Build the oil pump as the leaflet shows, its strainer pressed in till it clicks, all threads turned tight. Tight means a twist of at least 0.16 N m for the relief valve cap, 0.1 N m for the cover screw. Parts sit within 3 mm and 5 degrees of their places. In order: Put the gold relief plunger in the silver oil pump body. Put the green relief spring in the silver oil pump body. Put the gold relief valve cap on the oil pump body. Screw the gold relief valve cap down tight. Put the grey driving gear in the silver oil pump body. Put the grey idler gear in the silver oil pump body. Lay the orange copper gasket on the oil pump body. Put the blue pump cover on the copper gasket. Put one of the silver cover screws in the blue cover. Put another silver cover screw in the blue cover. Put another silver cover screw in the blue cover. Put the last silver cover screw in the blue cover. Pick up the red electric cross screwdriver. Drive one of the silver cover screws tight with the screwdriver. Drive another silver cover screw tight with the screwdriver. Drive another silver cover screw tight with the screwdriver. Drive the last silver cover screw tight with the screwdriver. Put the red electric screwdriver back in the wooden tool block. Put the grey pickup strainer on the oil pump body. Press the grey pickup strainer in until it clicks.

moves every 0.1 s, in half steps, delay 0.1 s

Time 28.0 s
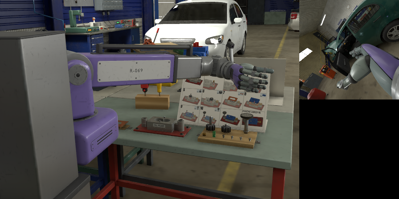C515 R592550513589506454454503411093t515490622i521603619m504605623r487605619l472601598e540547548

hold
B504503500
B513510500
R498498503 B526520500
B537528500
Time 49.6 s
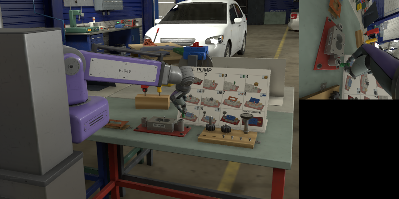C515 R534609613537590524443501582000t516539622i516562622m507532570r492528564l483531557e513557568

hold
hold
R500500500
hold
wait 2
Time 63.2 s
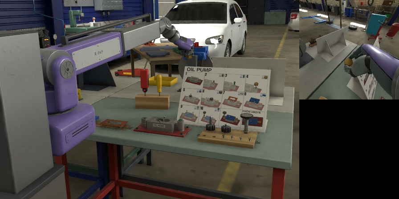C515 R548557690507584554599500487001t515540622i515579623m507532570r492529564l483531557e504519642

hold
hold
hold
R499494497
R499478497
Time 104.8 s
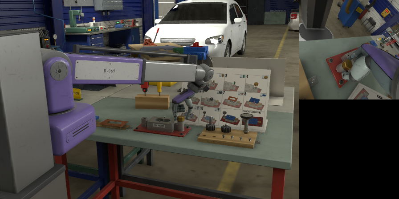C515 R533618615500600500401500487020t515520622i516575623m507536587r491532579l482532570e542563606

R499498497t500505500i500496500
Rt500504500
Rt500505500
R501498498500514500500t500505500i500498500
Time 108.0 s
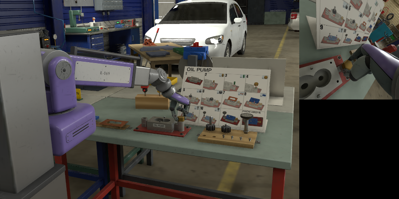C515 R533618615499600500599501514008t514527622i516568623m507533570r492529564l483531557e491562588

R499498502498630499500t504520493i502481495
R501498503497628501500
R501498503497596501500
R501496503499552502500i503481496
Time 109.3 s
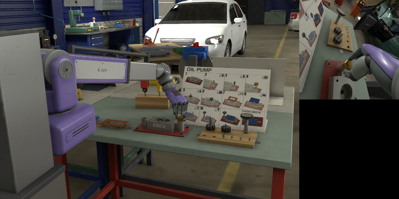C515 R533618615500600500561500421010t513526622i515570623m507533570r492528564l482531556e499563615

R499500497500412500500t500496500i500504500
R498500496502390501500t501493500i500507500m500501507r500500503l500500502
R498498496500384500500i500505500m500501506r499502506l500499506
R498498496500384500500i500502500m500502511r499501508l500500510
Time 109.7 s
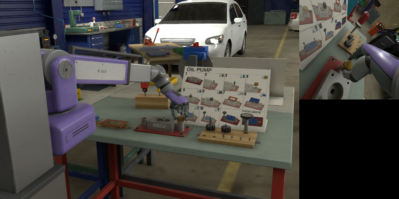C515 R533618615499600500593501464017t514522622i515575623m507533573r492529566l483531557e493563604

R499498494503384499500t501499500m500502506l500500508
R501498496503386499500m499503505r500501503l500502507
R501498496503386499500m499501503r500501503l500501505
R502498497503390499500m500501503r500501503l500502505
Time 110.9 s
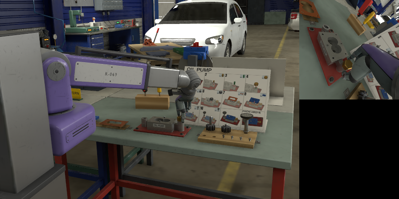C515 R533618615501600499473501596021t515520622i515576623m506536586r491532578l482532570e521562574

R502496501501390503500
R502496501501426503500
R500498500501466503500
hold
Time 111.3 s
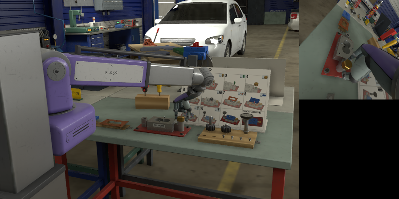C515 R534618615500600500424500565021t515520622i515576623m506536587r491532578l482532570e537563585

hold
hold
Rt500503500i500490499
Rt500505500i500489499
hold
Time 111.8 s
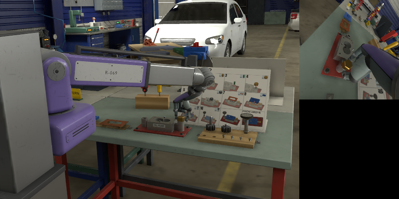C515 R533618615500600500423500563018t515521622i515571623m506536587r491532578l482532570e537563586

R501498498500506500500t500504500i500501500
R501498498500544500500t500504500
R499500497500586500500t500504500
R498498496500614500500t500504500
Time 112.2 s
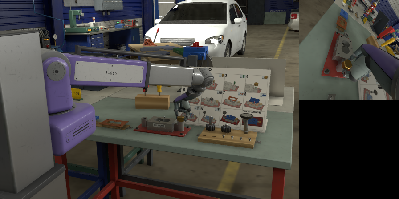C515 R534618615500600500434500575013t515526622i515571623m506536587r491532578l482532570e536563584

R497498498501620498500t500504500i500501500
R497498498501622498500t502505498i501493499m500500499
R496498499501622498500t503512496i502486498m500498496r500499496l501499497
R496498499501620498500t504518493i503481496l502499496
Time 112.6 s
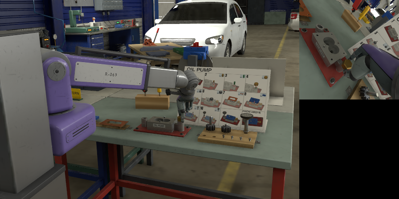C515 R534618615499600499505501600011t513527622i515571623m506536586r491532578l482532570e519563573

R494496501501614498500m500498496r500499496
R494496501501610498500t504518494m500498496r500499496l502500496
R495496504499608497500t505517495i501484497m500498496r500499496l501500496
R495496504499610497500m500499496r500499496
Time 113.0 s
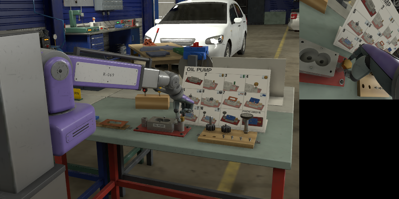C515 R533619614498600500571501570008t511528621i516569623m507534581r491530574l483531565e501562574

R497496505499616497500m500499496r500499496l501499496
R498496506499620497500t507517494m500499496r500499496l501500496
R499496504499624497500m500499496r500499496
R499496504498598496500m500499496r500499496l500500497
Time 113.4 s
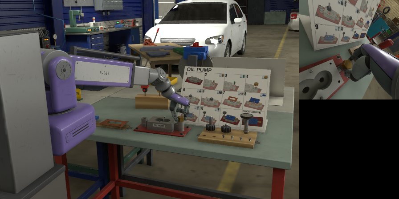C515 R533618614499600500600501503007t511528621i515569623m507532576r491529569l483531559e491562588

R501496506498558499500m500499496r500500496l500500498
R501496506498520499500
Rt508517495m500500497r500500497
hold
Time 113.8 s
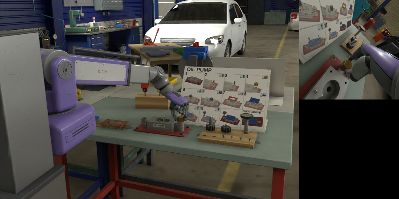C515 R533618614500600500595500469007t511528621i515569623m507531572r492529566l483531557e491563600

R502496504500502500500
R502496504500510500500
R502496504500520500500
R501496506500528500500t508518494m500501499r500501498
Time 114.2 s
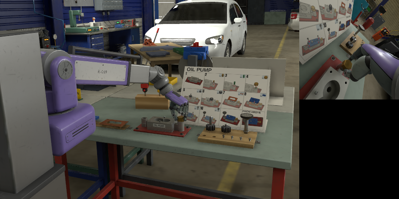C515 R533618614500600500594500465008t511528621i515569623m507532571r492528565l483531556e491563600

R501496506500530500500
R502496504500530500500
R502496504500528500500
R504496505500530500500
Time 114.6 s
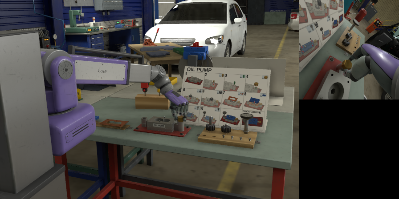C515 R533618614500600500585500448008t512528621i515568623m507533570r492529564l483531556e493563605

R504496505500530500500
R504496505501530498500
R504496505501528498500
R504496505500528500500
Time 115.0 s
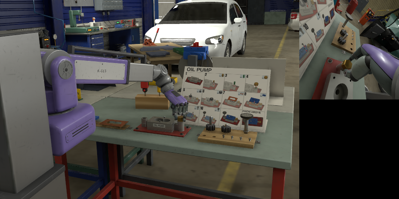C515 R532618615500600500574500433008t512528621i515569623m507533570r492529564l483531556e495563610

R504496505500528500500
R504496505500522500500
R505496503500516500500
R505496503500512500500
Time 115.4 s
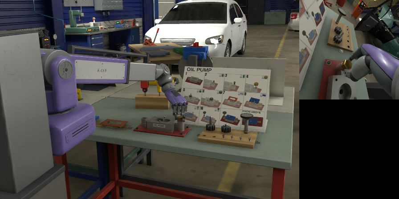C515 R532618615500600500562500422008t512528621i515569623m507533570r492529564l483531556e498563614

R505496503500510500500
R505496503500510500500
R505496503500510500500
R505496503501510498500t509518494
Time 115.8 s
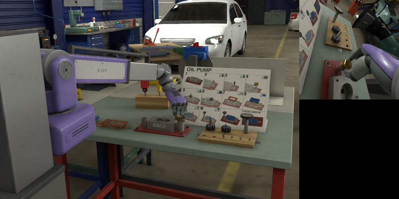C515 R532618615499600499557500418008t512528621i515569623m507533570r492529564l483531556e500563615

R505496503501510498500
R505496503500510500500
R505496503500510500500
R505496503500508500500
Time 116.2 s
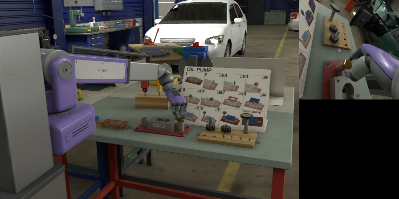C515 R532618615500600499551500414008t512528621i515569623m507533570r492529564l483531556e501563617

R505496503501508498500
R505496503500510500500
R505496503500510500500
R506496502500510500500
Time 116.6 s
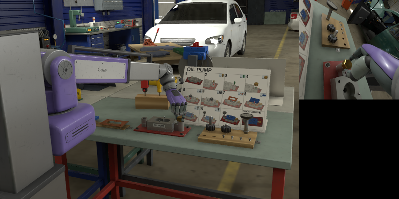C515 R532618615500600499546500411008t512528621i515569623m507533570r492529564l483531556e502563618

R506496502501510498500
R506496502501510498500
R506496502500510500500
R506496502500516500500
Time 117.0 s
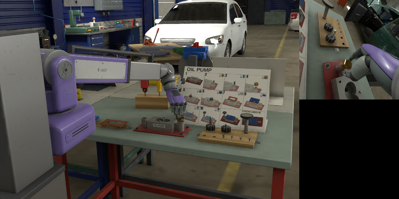C515 R532618615500600500540500408008t512528621i515569623m507533570r492529564l483531556e503564619

R501500498500496500500
hold
hold
hold
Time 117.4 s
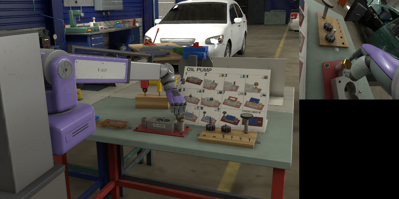C515 R532619615500600500541500409008t514528622i515569623m507533570r492529564l483531556e503564619

hold
R504498501t503509498i501492499r500500499
R504496501t499500500i500501500r500500501
R506494502t500499500r499500500
R508492503501496498500r500500499
R506494502501470498500t501500500i501500500r500500499
R503496499501438498500t502500500i501500500
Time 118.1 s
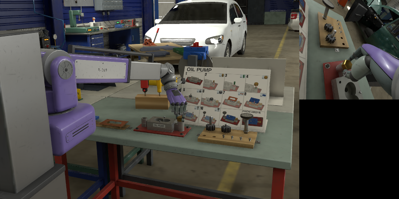C515 R533618615500600500542500409012t513525622i514572623m507533570r492529565l483531556e504563619

R499498497500418500500t502496500i500503500m500500501r500500501
R498498496500418500500t502494499i500505500m500502505r500500503l500500502
R498498496500444500500i500503500m500501510r500499506l500500508
Rt500497500m500500510r499501509l500499509
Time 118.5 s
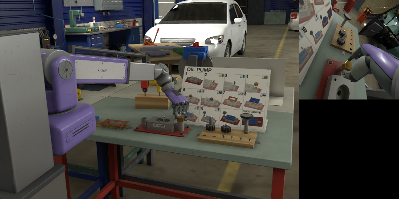C515 R533618615500600500576500436017t515522622i515574623m507533571r492529566l483531557e496562610

Rm499502509l500501509
Rt500500501r499502505
Rt500501500m500503505l500502504
Rt500504500i500497500m500502504r500501502l500501504
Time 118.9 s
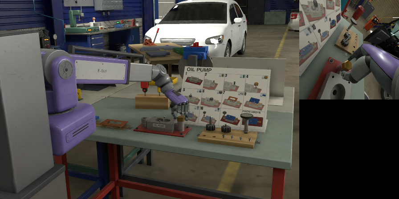C515 R533618615500600500584500445021t515519622i515575623m506535582r491530575l483531567e494562607

R498498499t500505500i500495500
Rt500505500m500500502
R498500499t500504500i500495500
Rt500504500i500495500l500501501
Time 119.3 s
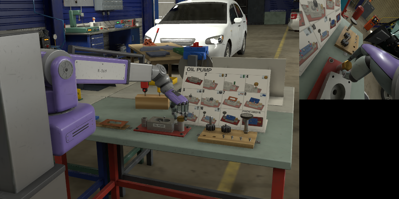C515 R533618615500600500583500445016t515523622i516571623m506537586r491531578l482532570e494562607

Rt500504500i500495500
Rt500504500i500499500
Rt500501500i500497500
Rt500507498i501490499m500500498r500500498l501500500
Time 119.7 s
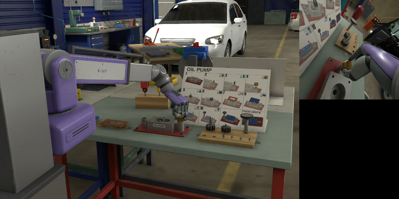C515 R533618615500600500583500445010t515527622i515568623m506536587r491531578l482532570e494562607

Rt501514496i502483497m500498496r500499496l501499496
Rt502518494i503479495m500498496
R498498499500498500500m500498496r500499496l502499496
Rm500498496r500499496l502500496
Rm500498496r500499496l501500496
Rt501517494m500499496r500499496l501499496
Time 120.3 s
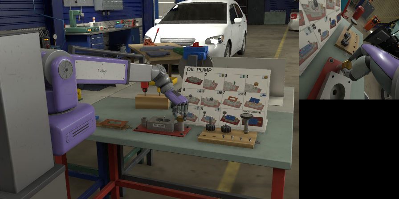C515 R533618615500600500584500445008t516528622i515567623m507534582r491530574l483531565e494562607

R500498500500502500500m500499496r500499496l500499496
R500498500500510500500m500499496r500499496l500500496
R500498500500520500500m500499496r500499496
R498498499500526500500m500499496r500499496
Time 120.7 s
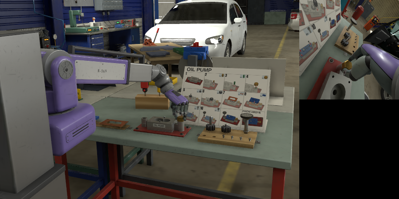C515 R533618615500600500583500444007t515528622i515567623m507532577r492529570l483530559e494563607

R498498499500526500500m500500496r500500496l500500499
R498498499500526500500
R500498500502528501500
R500498500502528501500t503517494m500500497r500500497
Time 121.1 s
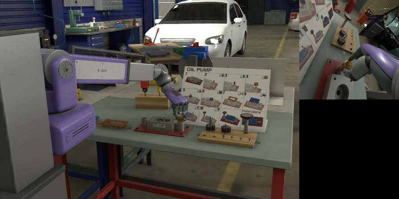C515 R533618615500600500572500431007t514528622i516567623m507532572r492528566l483531557e496563611

R498498499500528500500
R498498499500528500500
R500498500500526500500
R500498500500520500500
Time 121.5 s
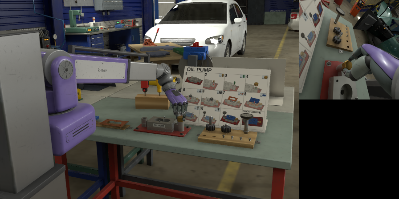C515 R533618615500600500558500419007t514528622i516567623m507532570r492528565l483531556e499563615

R498498499500514500500
R498498499500498500500
Rt506517494r500501498
hold
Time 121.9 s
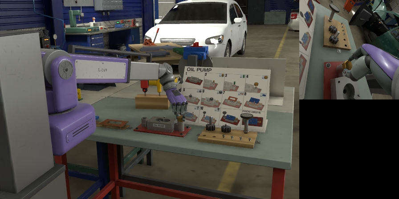C515 R533618615501600500551500414007t513528622i516567623m507532570r492528565l483531556e501563617

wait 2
Rt504513496i501485497r500500499
R500496500t501504499i500495499
Rt500499500i500501500r499500500l501500500
R499496497502492501500r499500500l501500500
R499498497501458503500t500499500r500500499l500500501
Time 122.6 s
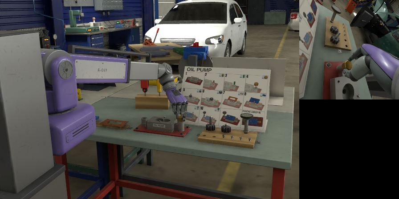C515 R533618615501600500553500415009t514527622i516569623m507532570r492529564l483531556e501563616

R499500497500418500500t500499500i501500500r500500499l500500501
R498500496500392500500t500497500i500502500l500500501
R498498496501382498500t501493500i500506500m500500504r500500503l500500503
R498498496501382498500t501492500i499506500m500501506l500500505
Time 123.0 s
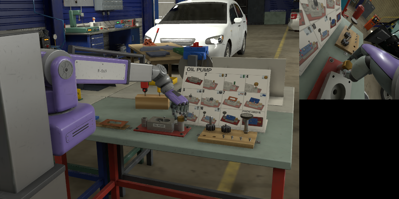C515 R533618615499600500588501453013t514524622i516572623m507532570r492529564l482531557e494562607

R499496497501390498500t501495500m500503512r499501509l500501510
R501496496501424498500t500499500i499501500m500503512l500501506
R502496497502464497500t500501500
Rr500501503l500501502
